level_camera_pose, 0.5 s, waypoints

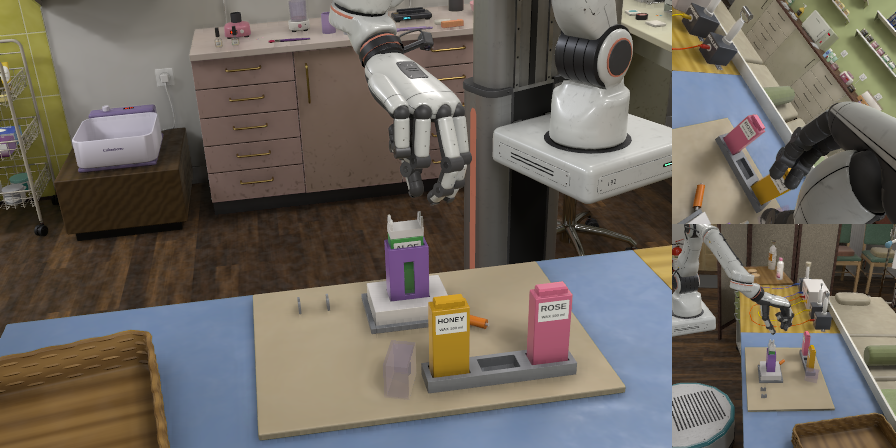R 102 461 1044, -4 97 -22, 55 -16 -82, 34, tips 21 39 177, 34 95 178, 8 95 178, -14 57 93, -30 56 84. Base. Camera 1516, -3 44 90, 100 7 0
R525615511496597478555484418034t500500500i500500500m500500500r500500500l500500500 B500500500

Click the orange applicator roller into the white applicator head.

R532617506494597478582493443034i500499500
